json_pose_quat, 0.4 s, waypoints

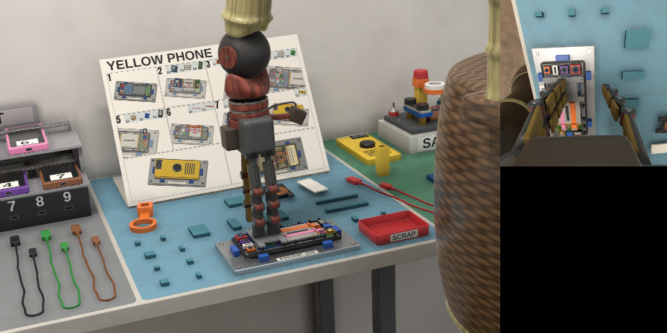R 492 213 850, -3 0 -100, 98 -20 -3, 64. Base. Camera -623 825 1386, 83 -45 -33, -50 -87 -7
{"arm": {"position": [0.492, 0.213, 0.850], "rotation": [0.010, -0.774, -0.633, 0.011], "gripper": 0.064}, "base": [0.000, 0.000, 0.000]}

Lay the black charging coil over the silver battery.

{"arm": {"position": [0.493, 0.212, 0.864], "rotation": [-0.001, -0.775, -0.631, -0.001]}}
